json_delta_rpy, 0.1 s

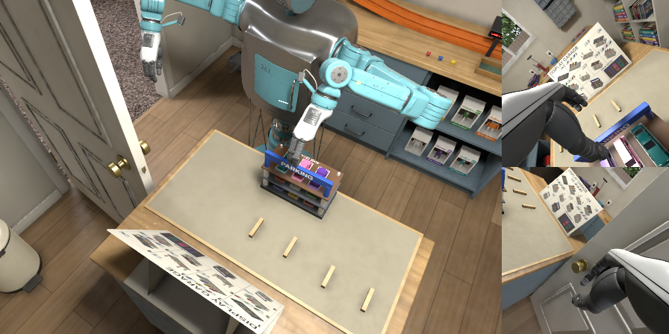R 472 -250 1111, 0 0 -100, 90 43 0, 10, tips 15 29 124, 15 65 125, 7 43 74. L 453 297 1133, 0 0 -100, -99 -13 0, 80, tips 15 1 124, 21 -94 126, 4 -94 125. Base. Camera 1044 565 1910, -48 -35 -81, -62 79 2

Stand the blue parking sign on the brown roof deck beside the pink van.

{"done": true}
